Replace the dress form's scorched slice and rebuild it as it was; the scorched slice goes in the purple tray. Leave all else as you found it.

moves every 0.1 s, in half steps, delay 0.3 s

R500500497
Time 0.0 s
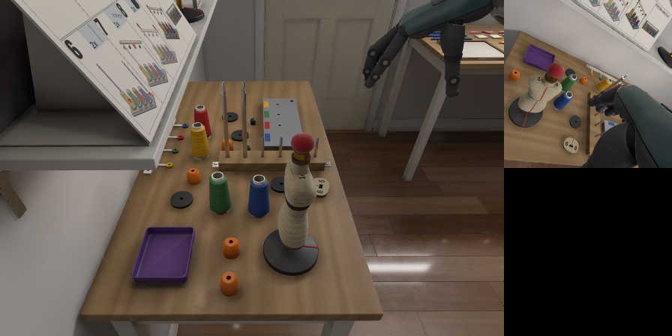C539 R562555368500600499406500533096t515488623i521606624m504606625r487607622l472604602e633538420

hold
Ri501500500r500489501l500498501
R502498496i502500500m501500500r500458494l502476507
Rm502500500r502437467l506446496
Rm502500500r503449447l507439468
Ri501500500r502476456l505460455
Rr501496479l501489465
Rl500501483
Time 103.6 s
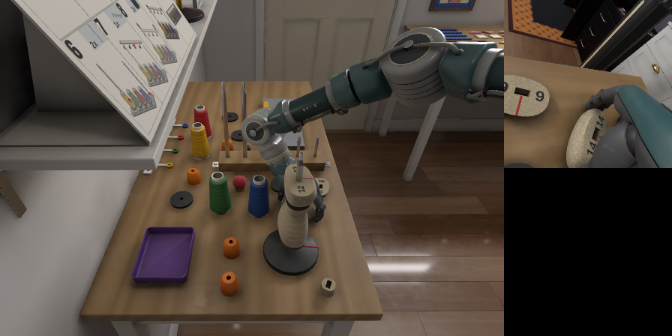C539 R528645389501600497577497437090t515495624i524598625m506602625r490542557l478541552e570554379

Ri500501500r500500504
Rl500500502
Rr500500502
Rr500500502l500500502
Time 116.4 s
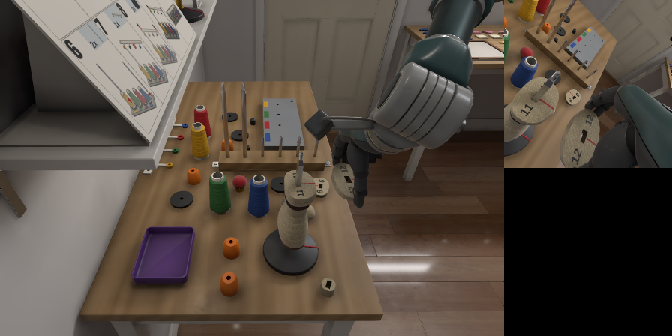C539 R543593354505600502494498600083t515498625i524596625m506595625r490541558l479541553e589517389

R514610495e484580502
R509608496
R506608498e480570489
R505596497e489568491
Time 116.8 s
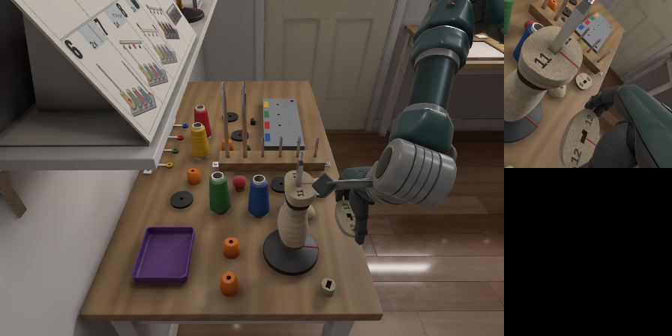C539 R547616353505600502494498600083t515498625i524596625m506595625r490541558l479541553e584529389

R504580499e494556492
R503550498e495534493
R502522499e498512497
hold
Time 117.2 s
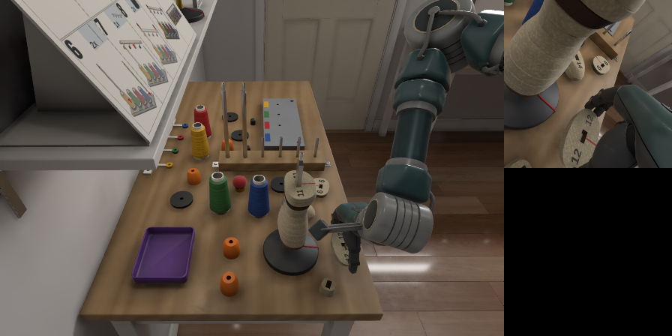C539 R548637353505600502494498600083t515498625i524596625m506595625r490541558l479541553e579543387

hold
hold
R500506497
R500512497
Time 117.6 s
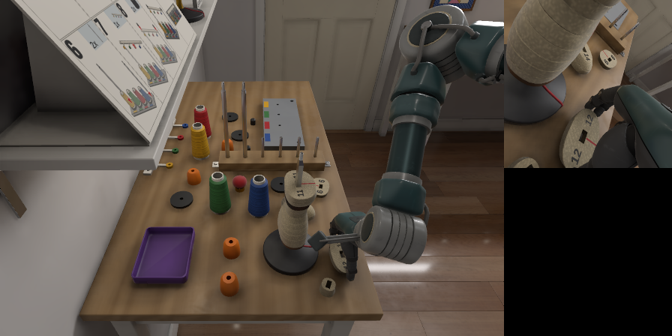C539 R548642353504600502494498600083t515498625i524596625m506595625r490541558l479541553e578548386

R500510497
hold
R503500498
hold
hold
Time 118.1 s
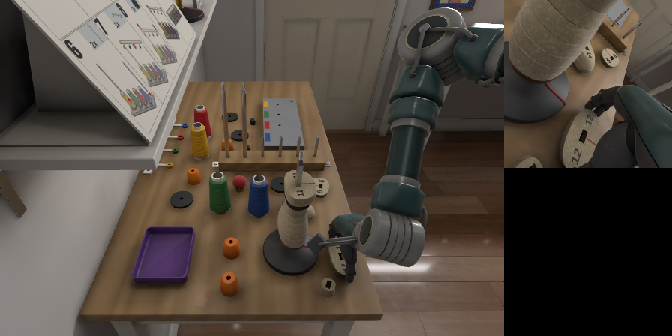C539 R547644353505600502494498600083t515498625i524596625m506595625r490541558l479541553e578548385

hold
Rt500503500i500499500m500498500
Rt499500500i500499500m500499500
Rt500499500i500501500m500501500
Rt500499500i500502500m500502500
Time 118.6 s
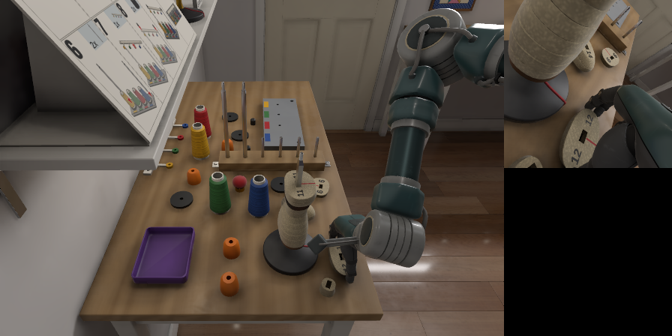C539 R548644353505600502494498600083t515498625i524596625m506595625r490541558l479541553e578549385

Rt500498500i500503500m500503500
Rt500497500i500503500m500503500
Rt500495499i500504500m500507500r500500502l500499502
Rt501496499i500505499r500498503
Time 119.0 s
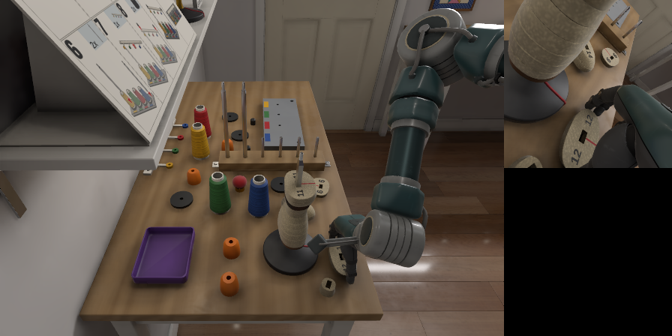C539 R548644353505600502494498600086t514496625i524598625m506597625r490541558l479541553e578549385

Rr500499506l501498503
Ri500502500l501498503
hold
Rr500500502l500500502
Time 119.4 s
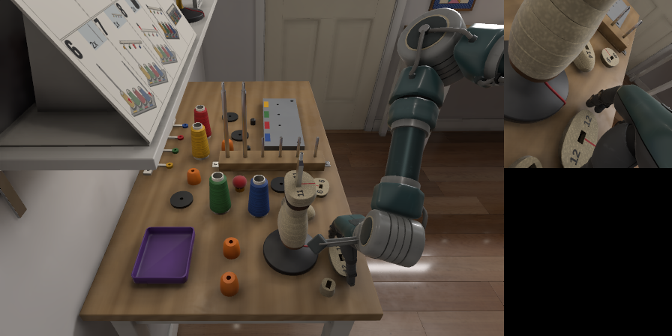C539 R548644353505600502494498600096t515491624i524603625m506604625r491540561l479540555e578549385

hold
Rl500500501
Rr499501501l500500501
Rl500500501
hold
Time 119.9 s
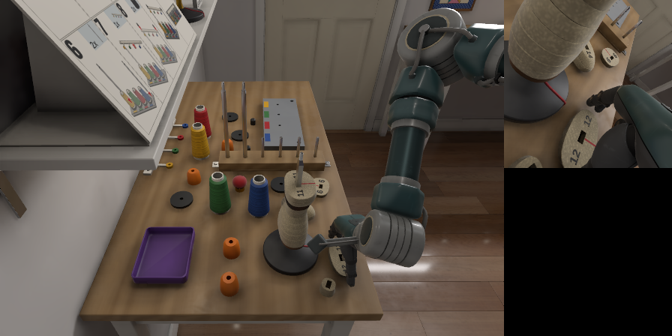C539 R548644353505600502494498600096t515490624i524604625m506604625r490540566l479539559e578549385

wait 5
R502490499
R500476497
R500464497
R500462497
R502470499
R502486499
